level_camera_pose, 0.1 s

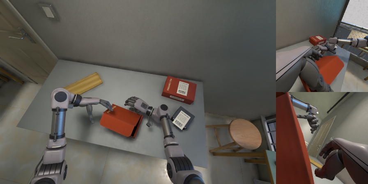R -65 788 288, -76 59 25, -49 -79 37, 40, tips 15 19 124, 23 74 125, 5 74 125, -13 75 122, -34 75 110. L -200 651 187, 41 70 -59, -75 -11 -65, 96, tips 15 12 123, 26 -106 124, 5 -106 125, -16 -106 122, -40 -101 104. Base. Head 0 63. Camera 905, 0 89 45, 100 0 0
R484697322424559525451421537040t500500500i500500500m500500500r500500500l500500500 L450663297541570441425489435096t500500500i500500500m500500500r500500500l500500500 B500500500 E500500

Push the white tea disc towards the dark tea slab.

R484697322424559526451421537040m500501500 Li500501500l500498500 B500499501
